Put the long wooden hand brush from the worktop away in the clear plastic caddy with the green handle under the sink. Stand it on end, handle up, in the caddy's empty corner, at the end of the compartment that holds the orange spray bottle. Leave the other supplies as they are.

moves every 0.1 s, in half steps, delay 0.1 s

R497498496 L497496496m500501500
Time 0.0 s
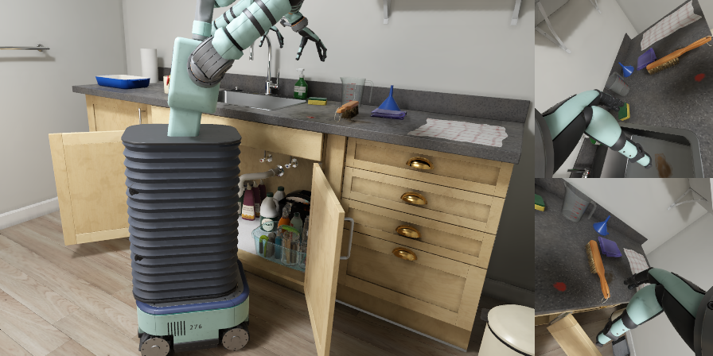C519 R541511641500600500598500521081t513490603i518589604m503590605e516460561 L504501727500600500402500479080t513510603i518411604m503410605e423497744

R500496490 L503508495501504496500t500495501i500505501m500505500
R503492477 L513524495499510488500
R505490464 L525542495500516482500t500495501i500506501m500505500
R507488456 L537556490502522479500t500495500i500504500m500505500
R508488449 L548562484503526477500t500490501i500506501m500503500
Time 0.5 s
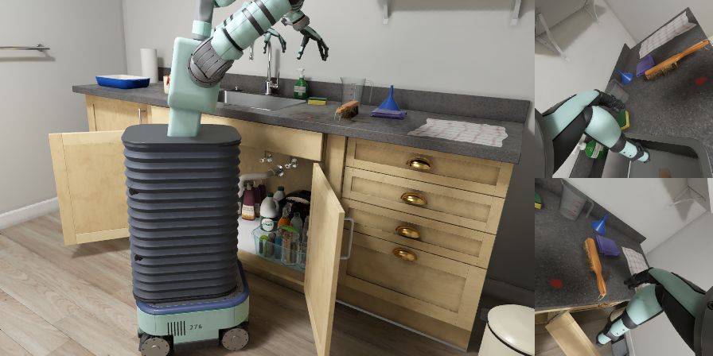C519 R542510636500600500598500521081t513490603i518589604m503590605e516460557 L509509726510600500401510488075t513505604i518417606m504416605e423504746

R510488449 L559562477505526476500t500498500i500501500m500502500
R510486449 L566560472510524479500t500490501i500507501m500504500e533552503
R507486447 L571556469513522483500t500503499i500499499m500501500e544546503
R508488449 L574550462515520485500e557540500
R510488449 L577544459518518488500i500496499e574540494
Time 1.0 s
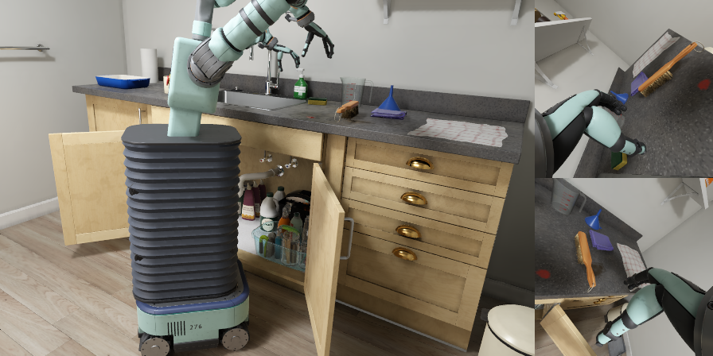C519 R545507624500600500598500522081t513490603i518589604m503590605e514460543 L526524721527596503404526510062t513496605i518423606m504421605e430519747

R510486449 L579538457521514492500e587542488
R508488449 L578534453523512493500t500501500e594544480
R508490449 L577530449523512495500
R508486449 L581526446526508497500
R508486449 L580524442527506500500
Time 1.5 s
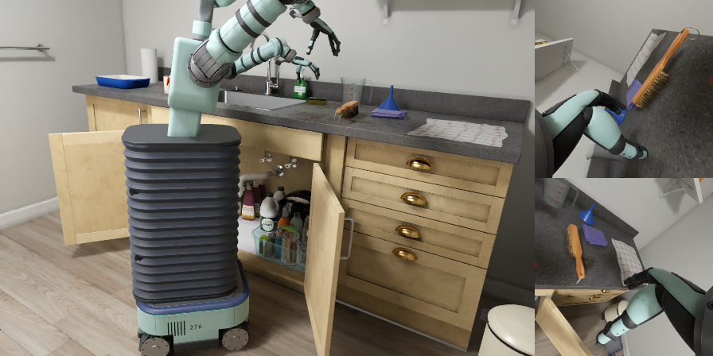C519 R548504609500600500598500521081t513490603i518589604m503590605e511462531 L550537708535592519409528531070t513502604i518420605m504420605e453530744

R508488449 L577522441529506502500
R508488449 L577520439531504502500
R508488449 L575520437531502502500
R508488449 L572520436533500501500
R508486451 L572520436535500501500
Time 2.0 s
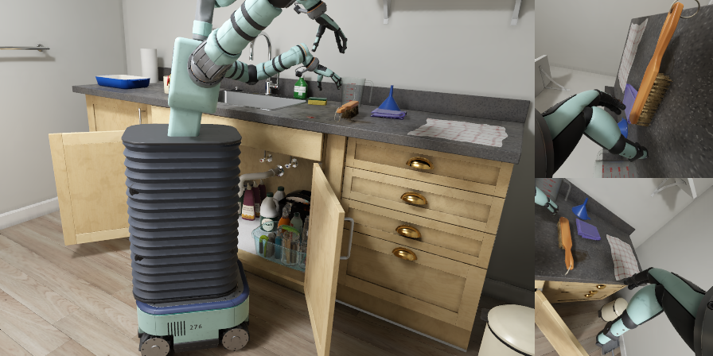C519 R551501595500600500598500521081t513490603i518589604m503590605e506465520 L573544692534584543410515541070t513502604i518420605m504420605e481534729

R508486451 L570520434535498501500
R508488451 L564518435535498499500
R505490458 L550514447530498498500
R502490471 L533508462524498499500
R499492486 L517504482514500499500
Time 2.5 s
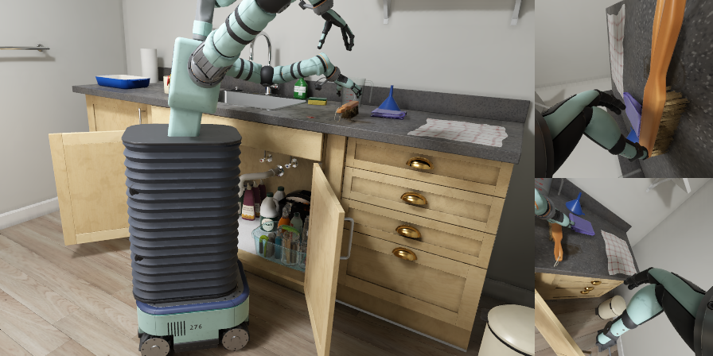C519 R554499582500600500598500521081t513490603i518589604m503590605e501468511 L590549676533567567410502543070t513502604i518420605m504420605e500534706

L505500497
hold
hold
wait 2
L496496501
R496494501 L494494501
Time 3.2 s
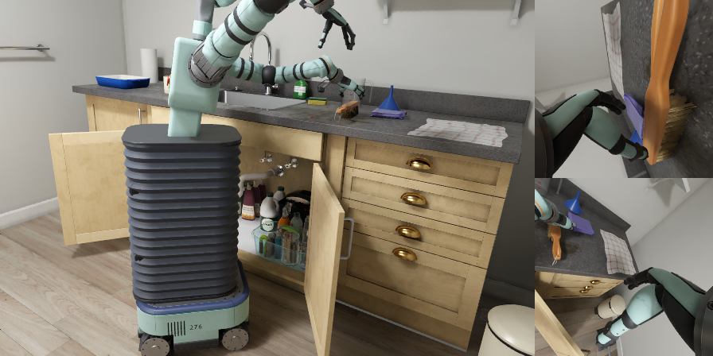C519 R554498581500600500598500521081t513490603i518589604m503590605e501469509 L592549675533564569410500543070t513502604i518420605m504420605e502533702

hold
L496496503
R496496501
hold
L496502501t500495500i500504500m500503500
L493522504500498500500t500490500i500510500m500509500
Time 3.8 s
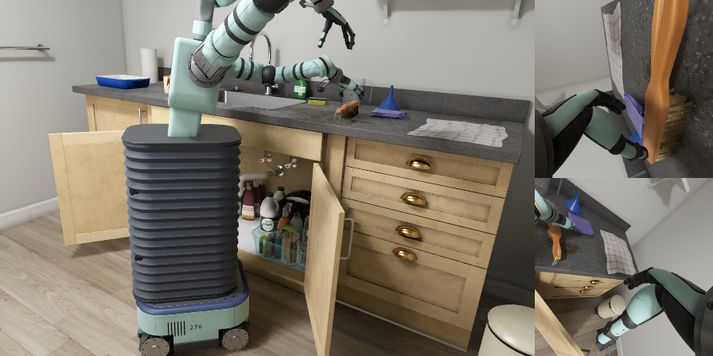C519 R554498581500600500598500521081t513490603i518589604m503590605e500469509 L592549675533564569410500543070t513502604i518420605m504420605e502533702

L489542504t500487500i500513500m500512500
L491548504500498500500t500487500i500512500m500512500
L495546503t500488500i500512500m500512500
L496536501t500490500i500512500m500512500
L498522500t500497500i500508500
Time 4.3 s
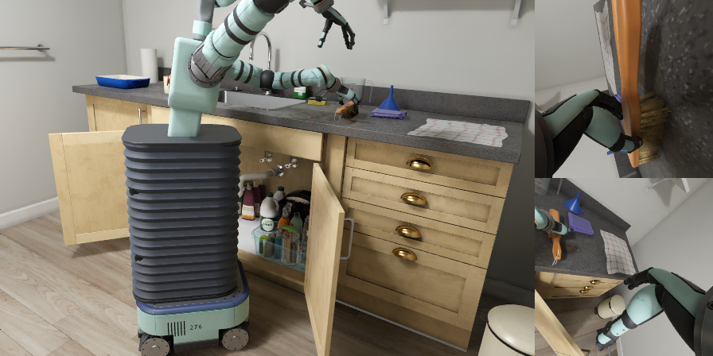C519 R554498581500600500598500521081t513490603i518589604m503590605e500469509 L590559676532564570409500542041t513488604i518434605m504433605e500539703

L498510500t501489498i500505499m500502499
Lt503475493i500512496m500504497
Lt504466488i499518493m500507496
Lt504469489m500509497
L498500500t505467487i499523492m500513496
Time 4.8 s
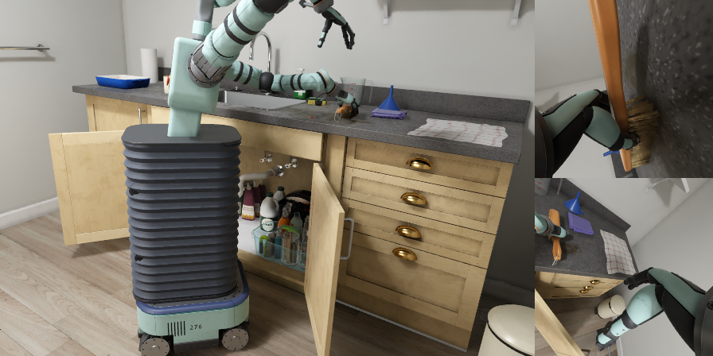C519 R554498581500600500598500521081t513490603i518589604m503590605e500469509 L590563676532564570409500542030t512482604i517440605m503439605e499540702

hold
hold
Lt506467487
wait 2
L498498500
L499494488500504498500
L502488473500510498500
L507478456500518498500
L508472439498522498500
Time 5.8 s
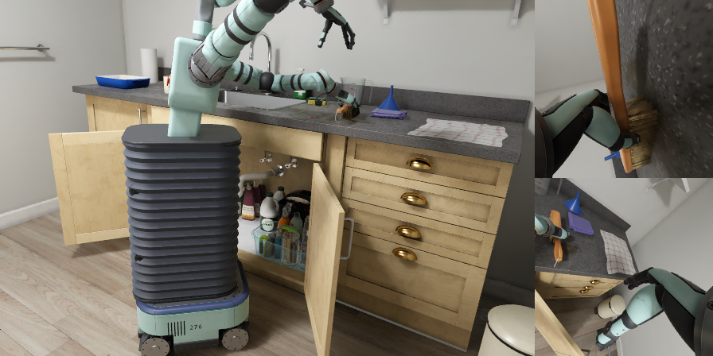C519 R554498581500600500598500521081t513490603i518589604m503590605e500469509 L591563673535564569411500545030t513482604i515440605m503440605e500540701

L507466425495528497500
L507464415493532495500e516478478
L508462410491532494500t500467487m501510497e517478474
L506464411488532490500e513484475
L504466411485530489500
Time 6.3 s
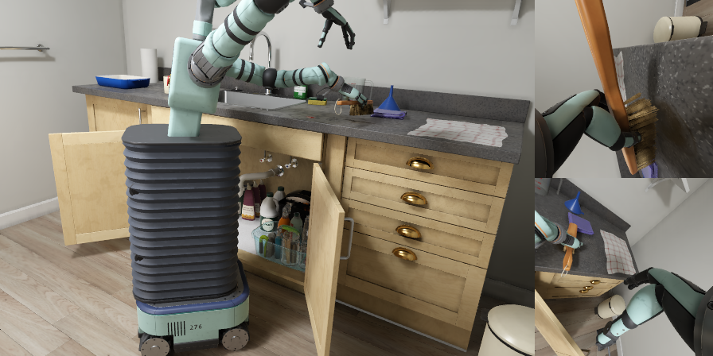C519 R554498581500600500598500521081t513490603i518589604m503590605e500469509 L595554651553566554426506567029t515482604i515440605m503440605e504535695

L502468412483530489500
L499470416481530490500
L497470417479530490500
L495472417479528488500
L491476420479526488500
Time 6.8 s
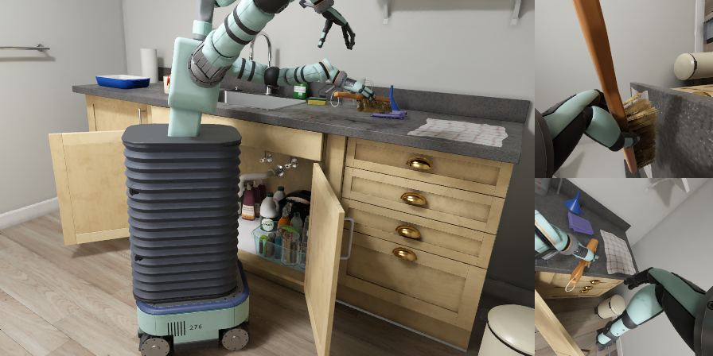C519 R554498581500600500598500521081t513490603i518589604m503590605e500469509 L597548628570566528446522581030t514482604i515440605m503440605e506533688

L487478421477528488500t500467487m501511496
L485480421475526489500
L482484422476524491500
L480486423476524491500
L473488422474524491500
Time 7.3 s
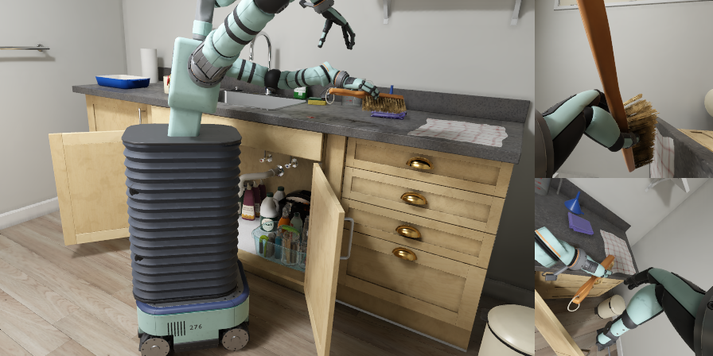C519 R554498581500600500598500521081t513490603i518589604m503590605e500469509 L594542601579560493473546585030t512482604i515440605m503439605e507536680

L469492423472522492500
L463500424470518494500
L455508424467514499500
L445520434466508503500
L438530450466502505500e448586450
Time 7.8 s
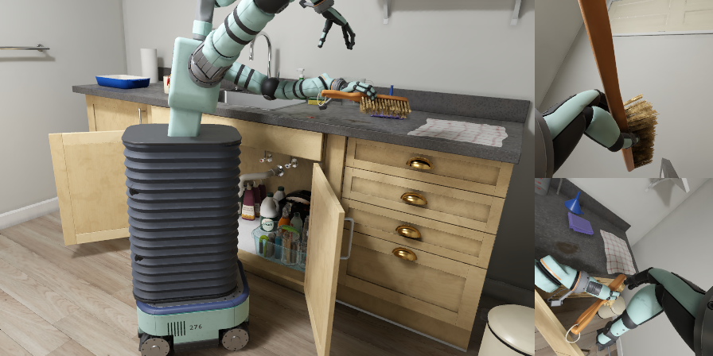C519 R554498581500600500598500521081t513490603i518589604m503590605e500469509 L586542578578550462491569572030t511482604i515440605m503439605e504545667

L430540480467500509500e435592473
L426548509467498509500e420600490
L430548535466500505500e413594506
L435548551465502501500
L440548556465504499500
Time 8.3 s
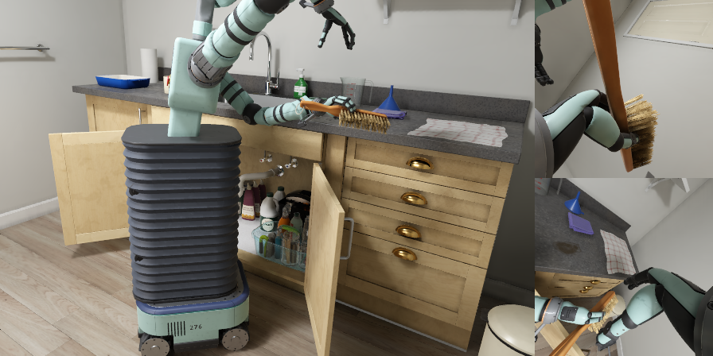C519 R554498581500600500598500521081t513490603i518589604m503590605e501469510 L569552572575542449486586549030t511482604i515440605m503439605e484572661

L441550559467506497500
L440548566467506497500
L441548570469506498500
L442546572469506500500
L442544574469506500500
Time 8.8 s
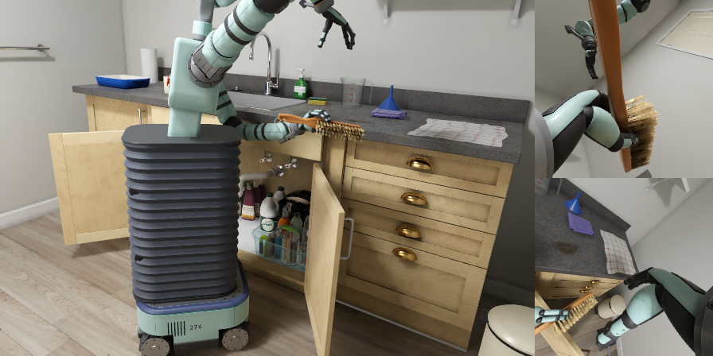C519 R554498581500600500598500521081t513490603i518589604m503590605e501469509 L553565588573522435488597520030t511482604i515440605m503439605e463587671

L442544574472504502500
L440542574472504502500
L440540574472504502500
L442540576472502504500
L442538576472502504500
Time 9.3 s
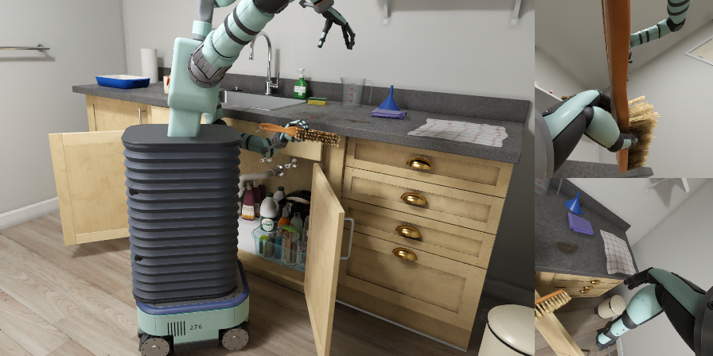C519 R554498581500600500598500521081t513490603i518589604m503590605e501469509 L536577608570504429487599492029t510482604i515440605m504440605e445591683

L442536576474504503500
L442536576475504505500t506467487i502523492
L442536576475504507500
L441534578475504507500
L442532576475502505500
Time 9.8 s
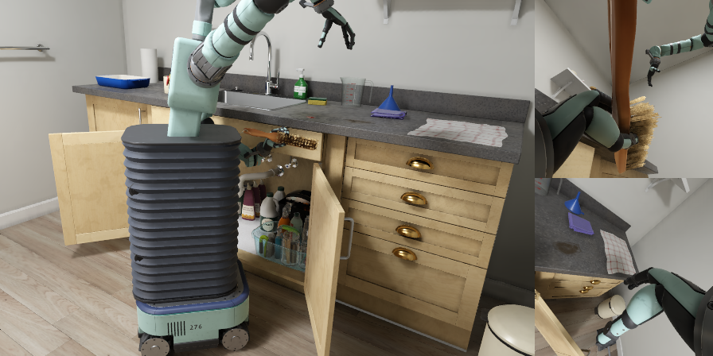C519 R554498581500600500598500521081t513490603i518589604m503590605e501469509 L520588629568489428481593468029t510482604i516440605m504440605e429590692

L455524559480502504500
L471516539488502502500
L486508521494500501500
L495500507
hold
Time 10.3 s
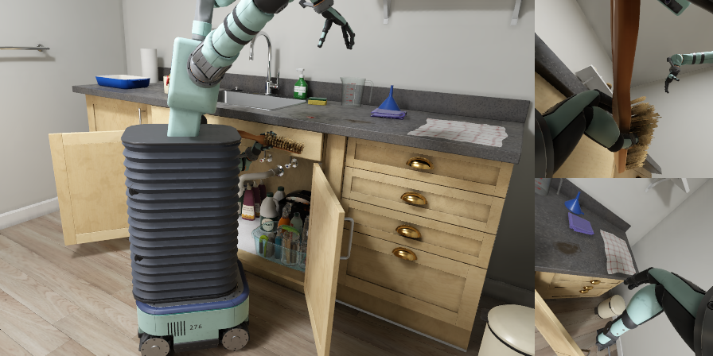C519 R554498581500600500598500521081t513490603i518589604m503590605e501469509 L508595644567480429476585453029t510482604i517440605m504440605e421588697

hold
R496498501 L498498500
R498508502e502508502 L498508500t507467487m499512496e499512496
R502526502e509528502 L498526500498500500500e499528496
R502542502500500502500e514548499 L500540500e502542502
R502550502e516556497 L500548500e505548503
